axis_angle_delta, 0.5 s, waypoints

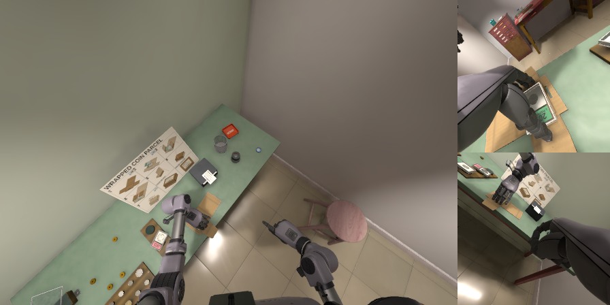R 161 -224 1021, 16 4 -99, 70 70 14, 0, tips 33 78 94, 26 110 121, 5 40 64, -11 38 58, -27 36 55. L 237 180 874, 0 0 -100, 61 79 0, 96, tips 15 12 123, 26 -106 124, 5 -106 125, -16 -106 121, -40 -102 103. Base. Camera 219 -5 1834, 40 -4 -91, -9 -100 0

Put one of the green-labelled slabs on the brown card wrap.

right position: 0.0 0.0 0.0; thumb: 0.0 -0.1 0.0; index: 0.0 -0.1 0.0; middle: 0.0 0.0 0.0; ring: 0.0 0.0 0.0; little: 0.0 0.0 0.0
left position: -0.3 0.2 1.9; rotation: 0.01 -0.01 1.00 4.3; thumb: 0.0 0.0 0.1; index: 0.0 0.0 0.0; middle: 0.0 -0.1 0.0; ring: 0.0 0.1 0.0; little: 0.0 0.0 0.0
base: 0.0 0.0 0.0
